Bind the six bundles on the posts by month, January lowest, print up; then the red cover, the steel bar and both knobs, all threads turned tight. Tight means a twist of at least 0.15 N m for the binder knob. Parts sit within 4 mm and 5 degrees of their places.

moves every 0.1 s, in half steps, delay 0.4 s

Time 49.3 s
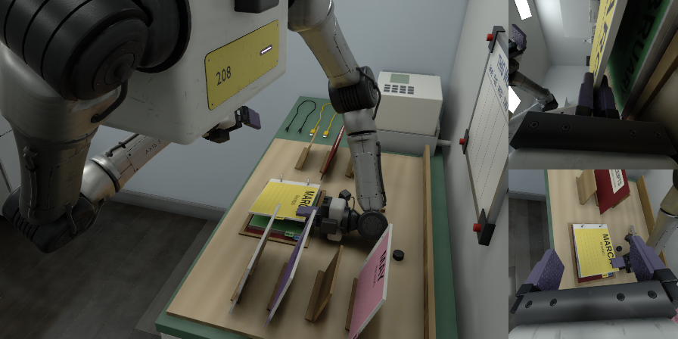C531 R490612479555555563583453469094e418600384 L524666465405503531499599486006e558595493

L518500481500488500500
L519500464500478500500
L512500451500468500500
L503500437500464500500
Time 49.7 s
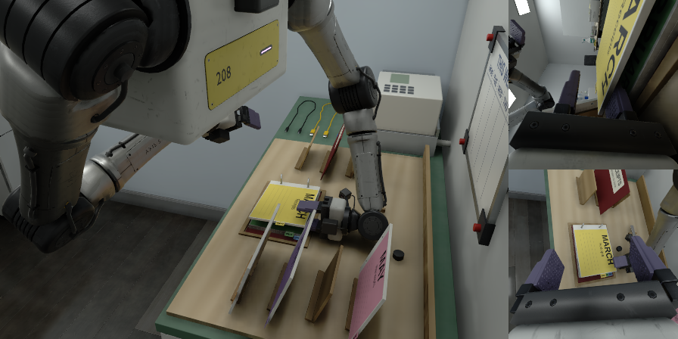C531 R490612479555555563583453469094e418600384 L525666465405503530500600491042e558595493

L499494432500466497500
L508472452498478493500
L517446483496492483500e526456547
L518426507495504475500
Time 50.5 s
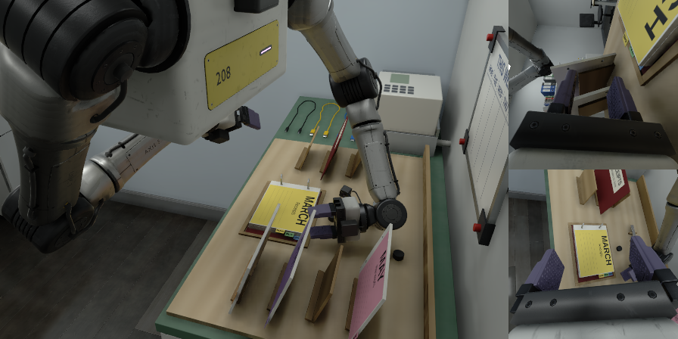C531 R490612479555555563583453469094e418600384 L530658448401512500512599489046e559592497

L484442497499516470500
L477450486500516469500
L474458475500514469500
L466468459500512469500
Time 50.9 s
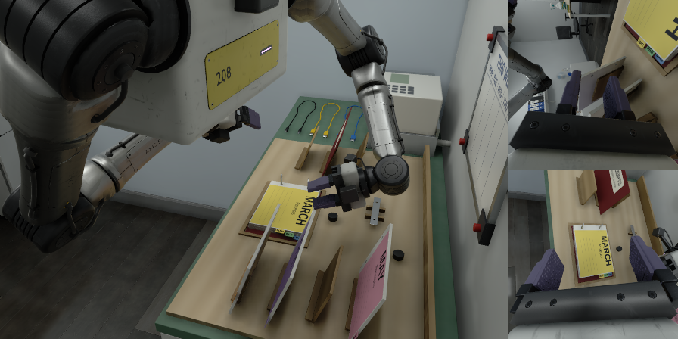C531 R490612479555555563582453469094e418600384 L530640451407536509534593484030e564577511

L461476444498510467500
L456486427496504468500
L454494418493500468500
L452502411491500467500
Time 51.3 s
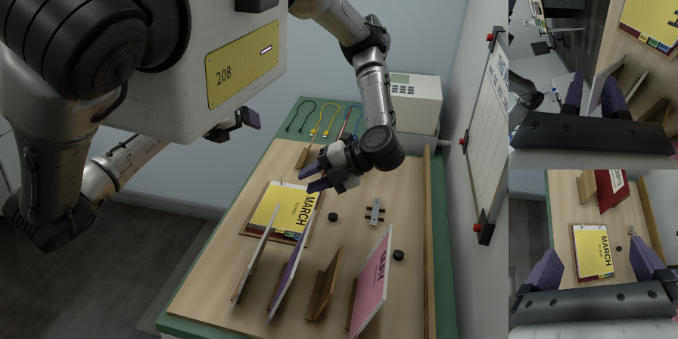C531 R490612479555555563582453469094e418600384 L525630447420557519553582479028e566571514

L453506409493500468500
L455512408492498470500
L458516410490498468500
L459516414492500470500
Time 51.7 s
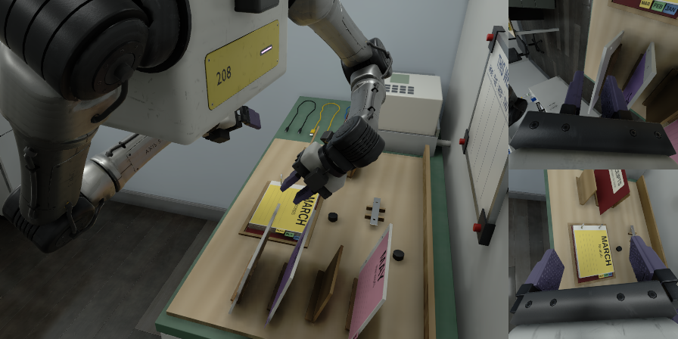C531 R490612479555555563582453469094e418600384 L515627431437576519571565474028e567582503

L463516422493500474500
L473512441494500479500
L484508463496500486500
L493504484498500493500
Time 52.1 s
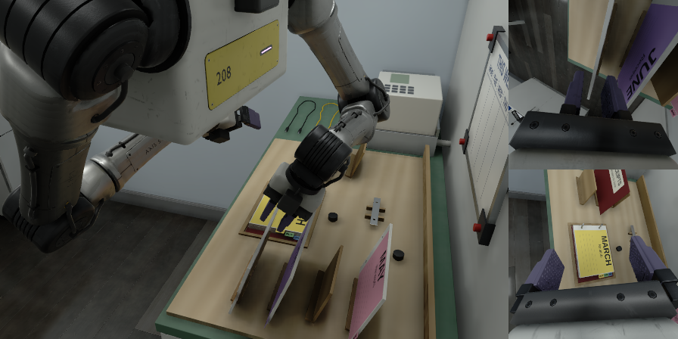C531 R490612479555555563582453469094e418600384 L505630411457590513585545471028e562599480

hold
hold
hold
hold
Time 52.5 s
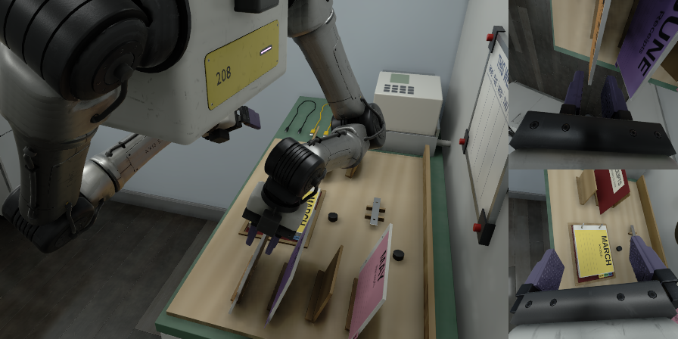C531 R490612479555555563583453469094e418600384 L500633399470595510590531470028e556606463

L496516502
L489534504
L484548507
L482554506500500500472
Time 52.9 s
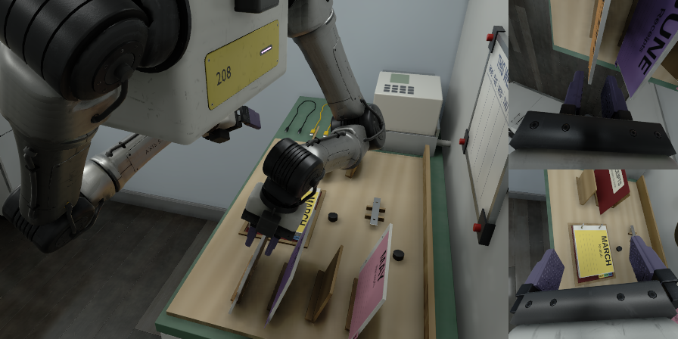C531 R490612479555555563582453469094e418600384 L500633399471595510590531470028e556606463

L486548504
L489534504
L495518503
hold
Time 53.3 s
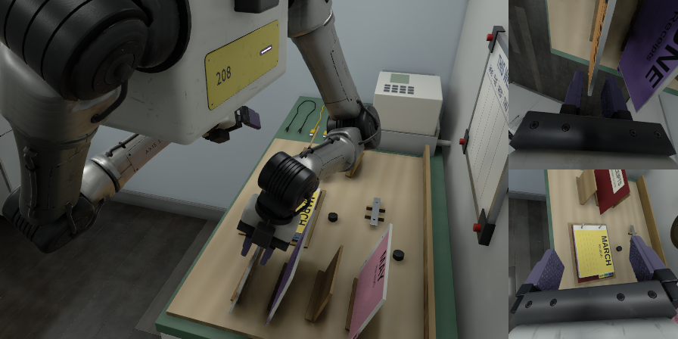C531 R490612479555555563583453469094e418600384 L497641400470595510590531470028e554607464

hold
hold
L505480497
L511460499500500503500
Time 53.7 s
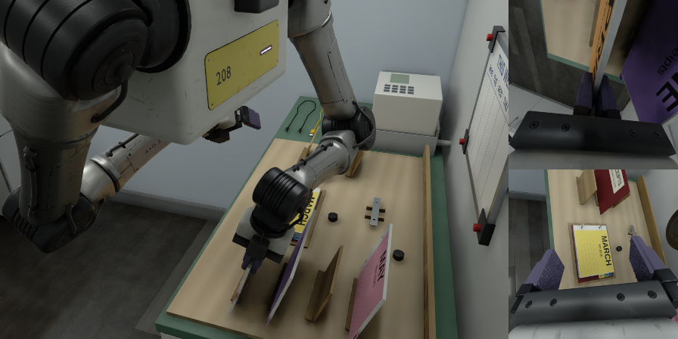C531 R490612479555555563583453469094e418600384 L495647401470595510590531470006e552608466

L521438512502500510500
L530426530505500519500
L537426549508500528500
L541436563510500535500
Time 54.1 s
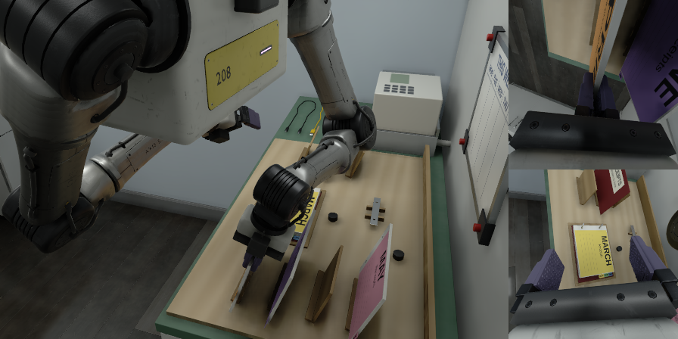C531 R490612479555555563583453469094e418600384 L496644401470595510590531470006e552608466

L544448573510502535500
L545460577510502535500
L544472581509500536500
L543484585509500536500
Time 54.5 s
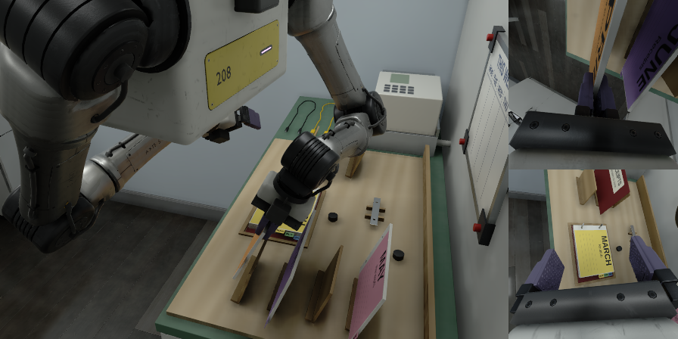C531 R490612479555555563583453469094e418600384 L502631407458590512585544471006e559603472

L542498590509502536500
L540510590507502535500
L535526589507502535500
L533542585507504535500
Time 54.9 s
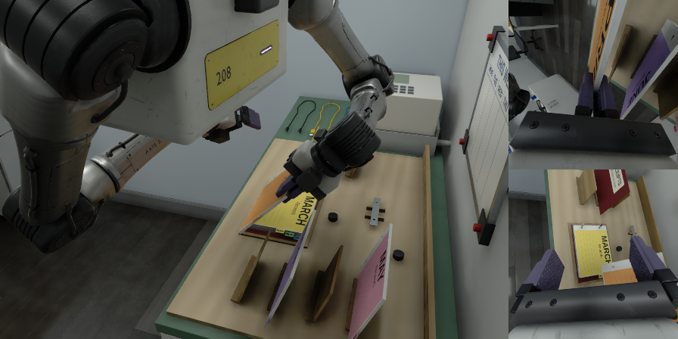C531 R490612479555555563583453469094e418600384 L513621426433572519568569475006e566590493

L527556577507504535500
L522566570507504535500
L514574561510506535500
L507580550510506535500
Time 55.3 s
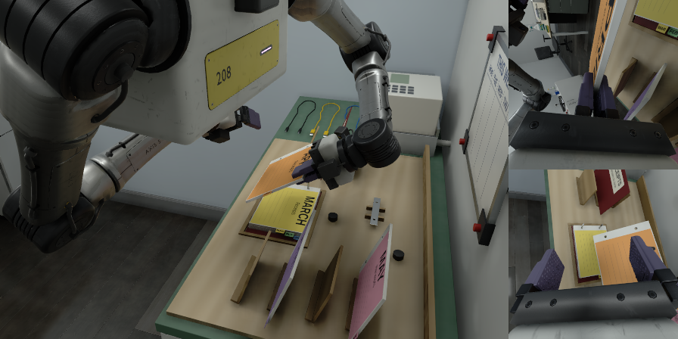C531 R490612479555555563583453469094e418600384 L521625445417551523546586478006e566575510

L501582537510506532500
L497576526508506528500
L495560512506504521500
L497540503504502514500
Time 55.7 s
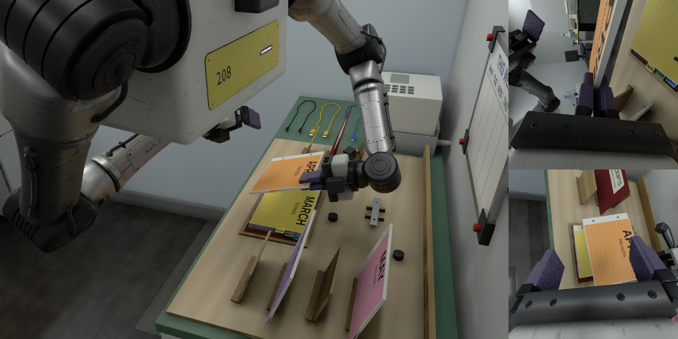C531 R490612479555555563582453469094e418600384 L525640460407525528521596482006e563576512

L499520502502502507500
hold
hold
L500498500503500500500
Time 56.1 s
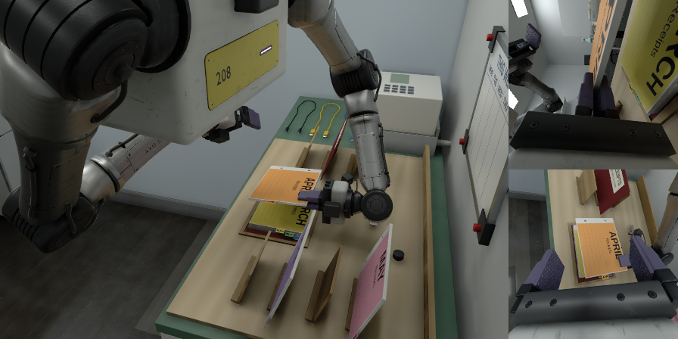C531 R490612479555555563583453469094e418600384 L525655465405505531501599487006e560588502

hold
hold
L500510500
L500520500
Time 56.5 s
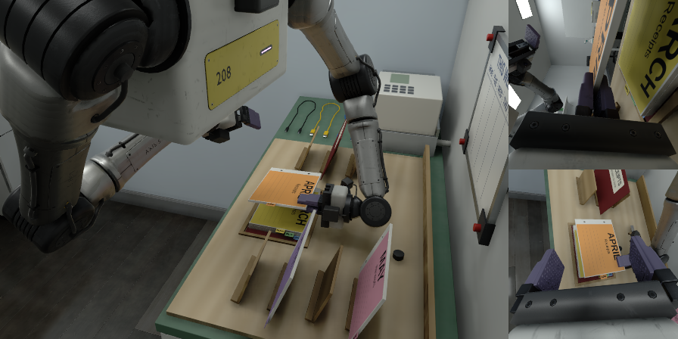C531 R490612479555555563582453469094e418600384 L525656465405503531499599487006e559590500

L498524499
L498524499
L500530500
L500532500
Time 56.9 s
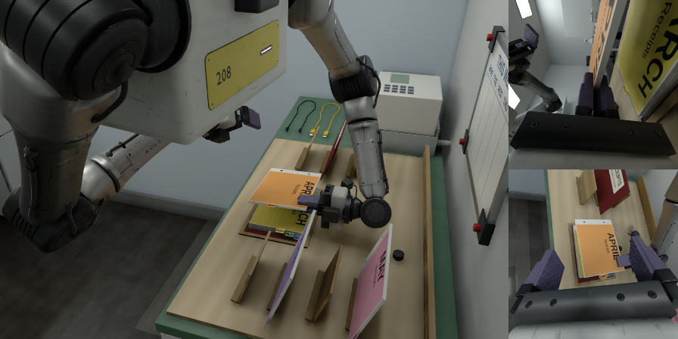C531 R490612479555555563582453469094e418600384 L525658465405503531499599488006e559591499

L499520502
hold
hold
hold
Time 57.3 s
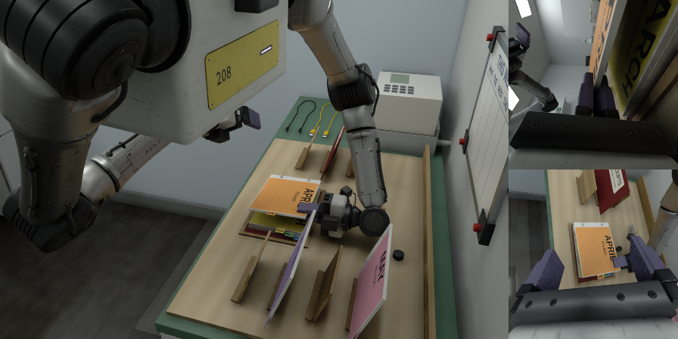C531 R490612479555555563582453469094e418600384 L525664465405503531499599488006e557594495

L500500500503500500528
L500500500504500498500
L500500500504500498500
L501500498
L510500491503494500500
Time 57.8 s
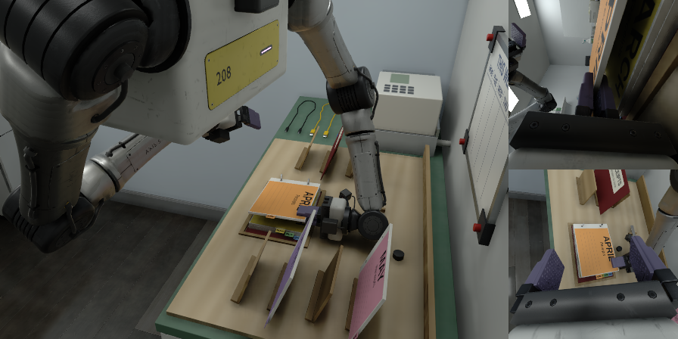C531 R490612479555555563582453469094e418600384 L525666465405503531499599488006e557596494

L519498480503488500500
L518498466502476501500
L512500451500468500500e500502497
L503500437500464500500e498504496
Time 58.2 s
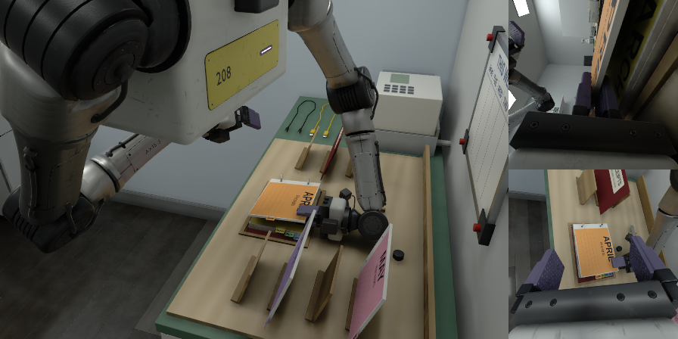C531 R490612479555555563582453469094e418600384 L525666465405504531501599490015e557596494

L501494430498466499500
L510472451498478493500
L522444479497494485500
L534420497494504476500
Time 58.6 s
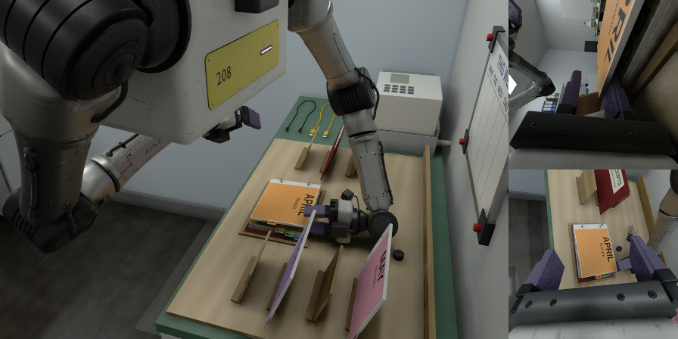C531 R490612479555555563582453469094e418600384 L528666460402503519502600491034e557596493

L534410497493508471494
L534410494494512469500
L535416490496516468500
L535424483498518467500
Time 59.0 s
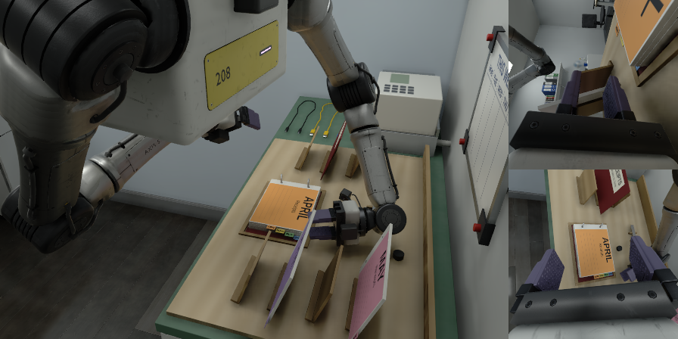C531 R490612479555555563583453469094e418600384 L530660447400509500509599490034e558593497

L535434474500518469500
L532446464500516469500
L530454455498516467500
L528464438498512467500
